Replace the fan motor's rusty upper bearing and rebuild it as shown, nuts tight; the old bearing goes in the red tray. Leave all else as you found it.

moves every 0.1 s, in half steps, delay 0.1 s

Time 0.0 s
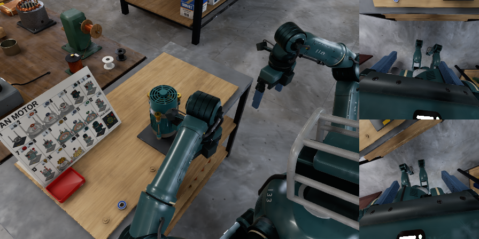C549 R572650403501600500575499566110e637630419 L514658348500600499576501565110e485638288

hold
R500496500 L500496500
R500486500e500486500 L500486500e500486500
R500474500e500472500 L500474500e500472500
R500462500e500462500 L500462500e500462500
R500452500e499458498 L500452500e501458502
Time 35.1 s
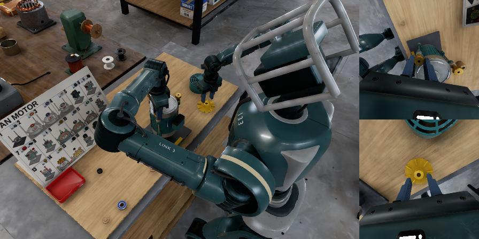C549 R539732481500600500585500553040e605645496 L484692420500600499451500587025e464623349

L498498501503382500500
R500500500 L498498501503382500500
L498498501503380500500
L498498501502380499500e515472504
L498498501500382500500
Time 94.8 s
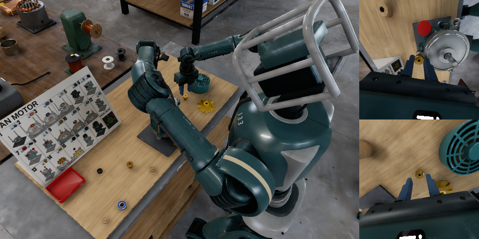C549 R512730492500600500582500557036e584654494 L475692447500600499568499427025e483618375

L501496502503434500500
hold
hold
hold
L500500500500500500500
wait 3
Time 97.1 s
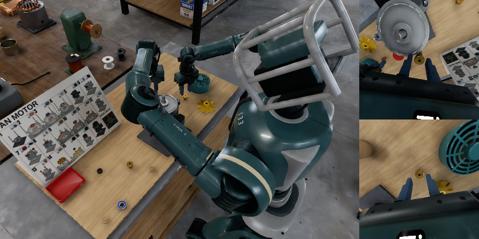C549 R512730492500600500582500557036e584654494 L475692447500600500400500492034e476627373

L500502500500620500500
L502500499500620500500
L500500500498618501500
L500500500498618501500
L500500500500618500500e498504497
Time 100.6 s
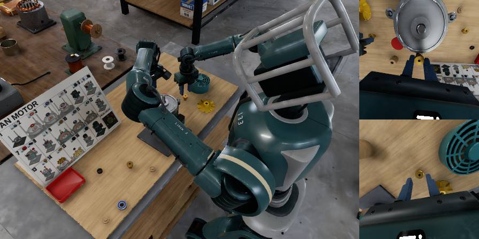C549 R512730492500600500582500557036e584654494 L475692447500600500444500417025e477625373

L502498499502382499500e511480502
L502498499502382499500
L502498499502382499500
L500498500502380499500
L500498500503382500500
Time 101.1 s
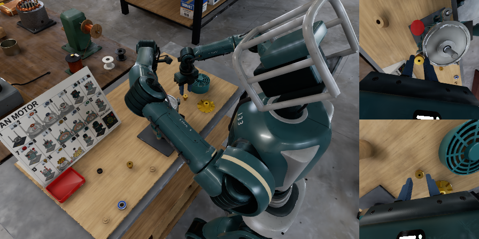C549 R512730492500600500582500557036e584654494 L475692447500600499539499408025e480621374

L500498500503390500500
L500498500503430500500
L500498500501474502500
L500498500500496500500
hold
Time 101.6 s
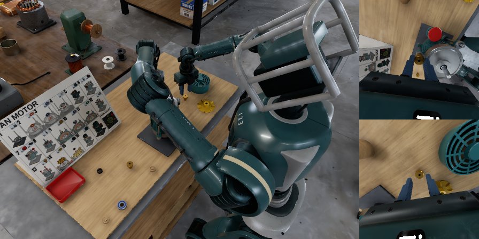C549 R512730492500600500582500557036e584654494 L475692447500600500586500449025e482618374

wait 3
L500496500
hold
hold
L502496499500510500515
L502496499500526500509
L502496499500562500500
L500502500498598501500
L500502500498614501500e492512499
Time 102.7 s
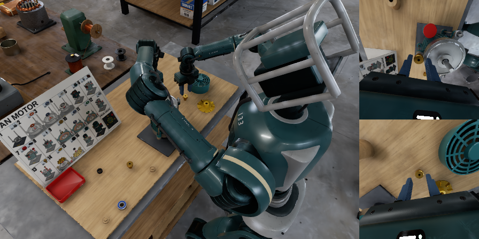C549 R512730492500600500582500557036e584654494 L475691447500600500557500418034e480620374

L500502500498618501500
L500500500501618502500
L500502500500618500500
L500502500498618501500
L501500502498618501500
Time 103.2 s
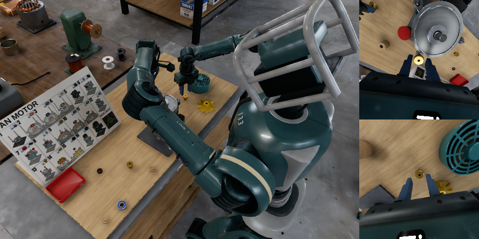C549 R512730492500600500582500557036e584654494 L475692447500600500453500412034e477624373

L500500500498618501500
L499500498500620500500
L499502498500620500500
L500500500500620500500e496508498
L501500502498618501500
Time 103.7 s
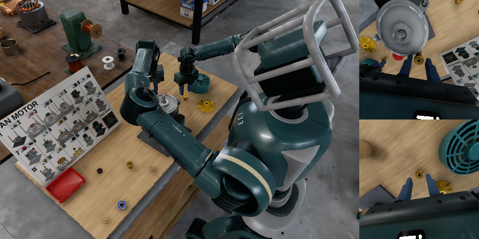C549 R512730492500600500582500557036e584654494 L475692447500600500400500492034e476628372

L501500502500618503500
L500502500500618500500
L499500498500618500500
L500500500498618501500
L500500500498620501500
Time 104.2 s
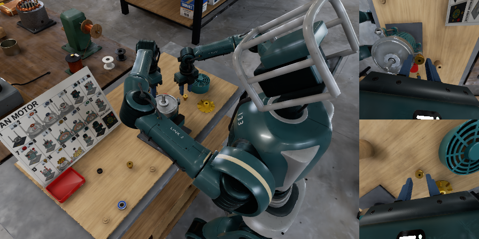C549 R512730492500600500582500557036e584654494 L475692447500600500447500585034e474631372

L501502502498620501500
L500502500500618500500e497504500
L500500500500618500500
L499500498498618501500
L500502500498618501500
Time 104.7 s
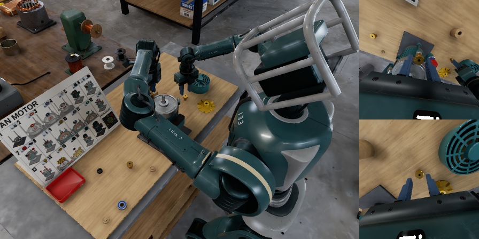C549 R512730492500600500582500557036e584654494 L475692447500600500561500579034e473634372

L500500500498610501500
L500500500500570500500
L500500500500526500500
L500500500
hold
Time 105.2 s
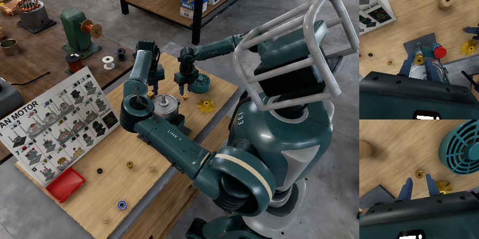C549 R512730492500600500582500557036e584654494 L475692447500600500593500537034e473635372

L500500500500498500466
L500500500500490500500
L500500500500474500500
L500500500500438500500
L500500500500402500500
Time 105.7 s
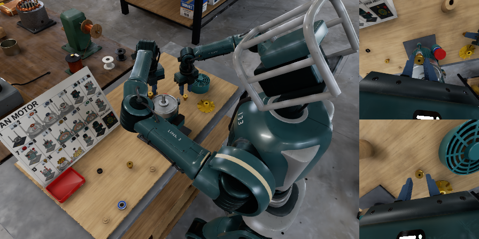C549 R512730492500600500582500557036e584654494 L475692447500600500582500557024e473635372

L500500500502384499500
L500500500502382499500e503484498
L500498500502382499500
L500498500502380499500
L499498498503380500500
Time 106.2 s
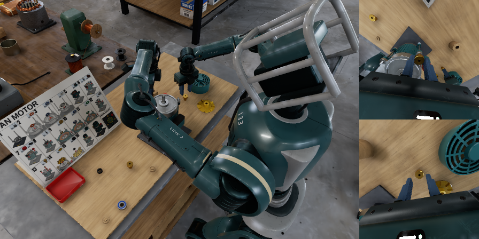C549 R512730492500600500582500557036e584654494 L475692447500600499487501599024e474632372

L499498498503382500500
L499498498502382499500
L499498498502380499500
L500498497500380500500
L500498497500380500500
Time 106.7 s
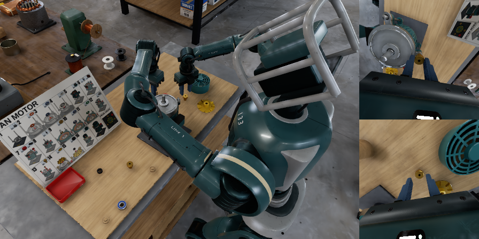C549 R512730492500600500582500557036e584654494 L475692447500600500410500544024e475630372

L500498497500382500500e507480500
L500498497500382500500
L500498497500382500500
L500498497502382499500
L500498497502382499500
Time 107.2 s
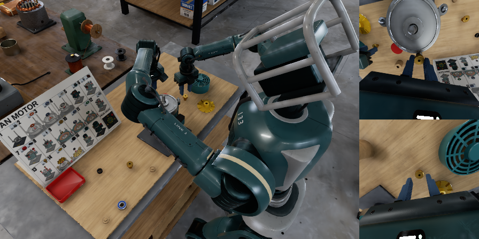C549 R512730492500600500582500557036e584654494 L474692447500600500420500440024e477626373

L500498497502380499500
L502498499502380499500
L502498499502382499500e511482502
L502498499502382499500
L502496499502382499500
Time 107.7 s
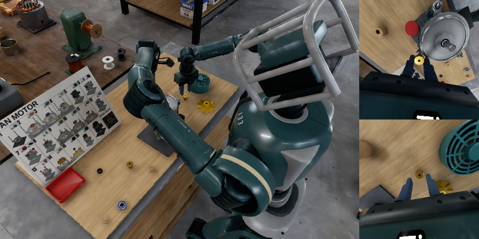C549 R512730492500600500582500557036e584654494 L474692447500600499518499402024e479622373

L502496499503382498500
L502496499502390499500e514478502
L500496500500430500500
L500496500501474502500
hold
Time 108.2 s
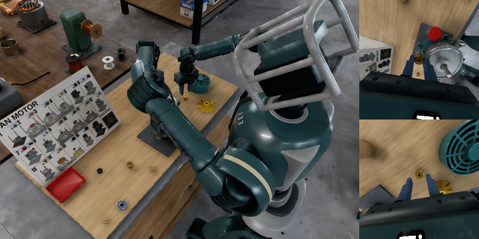C549 R512730492500600500582500557036e584654494 L475692447500600500586500449024e482618374

hold
L500496500500510500515
L500496500500526500509
L500498500501562502500
L500504500500598503500
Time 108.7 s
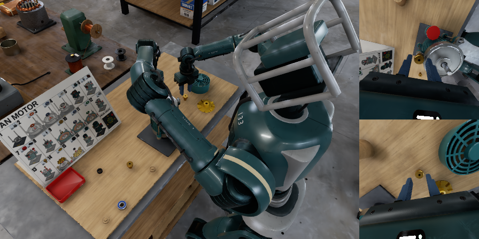C549 R512730492500600500582500557036e584654494 L475691447500600500572500431033e481619374

L500502500498614501500
L502502499498618501500
L500500500498620501500
L500502500498620501500
L500502500498618501500
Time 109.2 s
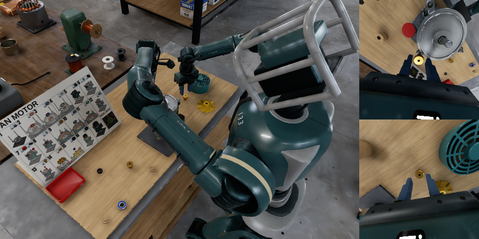C549 R512730492500600500582500557036e584654494 L475692447500600500472500404033e478624373

L500502500500618500500
L500500500500618500500
L500500500498618501500e496510498
L500500500498620501500
L500500500500620500500
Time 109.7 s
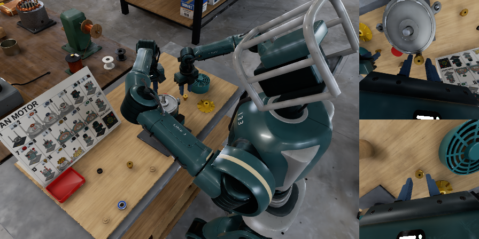C549 R512730492500600500582500557036e584654494 L475692447500600500405500470033e476627372

L500500500500618500500
L500502500498618501500
L501502502498618501500
L501500502500618500500e497506500
L500500500500620500500
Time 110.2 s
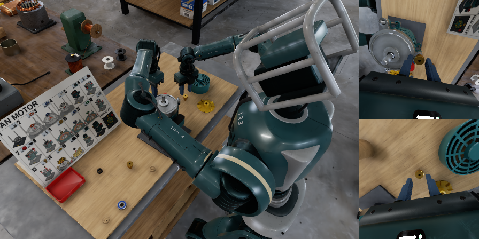C549 R512730492500600500582500557036e584654494 L475692447500600500438500579033e475631372

L500500500500620500500
L500500500498618501500
L500500500498618501500
L500500500498618501500
L500502500500618500500
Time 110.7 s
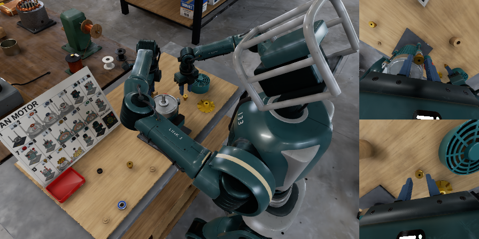C549 R512730492500600500582500557036e584654494 L475692447500600500542500591033e474634372

L500502500500618500500
L500500500498612501500
L500498500498570501500
L500500500500526500500
hold
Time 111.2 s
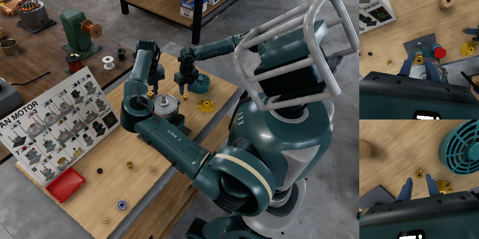C549 R512730492500600500582500557036e584654494 L475692447500600500593500537033e473636372

hold
hold
hold
L500502500
hold
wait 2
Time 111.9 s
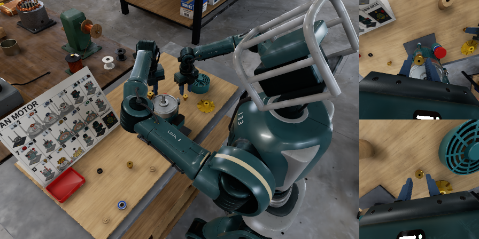C549 R512730492500600500582500557036e584654494 L475692447500600500593500537033e473636372

L500500500500490500467
L500500500500474500500
L500500500500438500500e504488502
L501500502500402500500
L500500500500386500500
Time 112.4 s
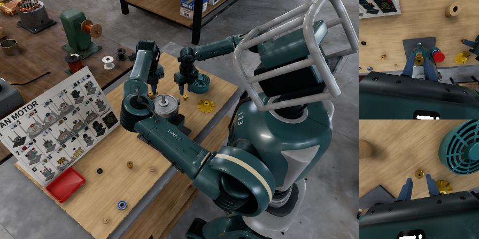C549 R512730492500600500582500557036e584654494 L475692447500600500568500573024e474634372

L500500500502382499500
L500500500502380499500
L500500500502380499500
L500500500502380499500
L500500500503382500500
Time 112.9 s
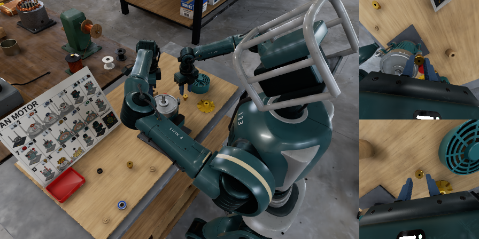C549 R512730492500600500582500557036e584654494 L475692447500600499476501597024e474633372

L500500500503382500500e503482498
L500498500503382500500
L500498500503382500500
L500498500503382500500
L500498500503380500500
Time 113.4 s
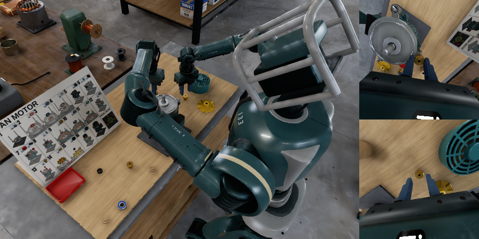C549 R512730492500600500582500557036e584654494 L475692447500600500403500523024e475629372

L500498500500380500500
L500498500500382500500
L502498499502382499500e508480501
L502498499502380499500
L502498499502380499500
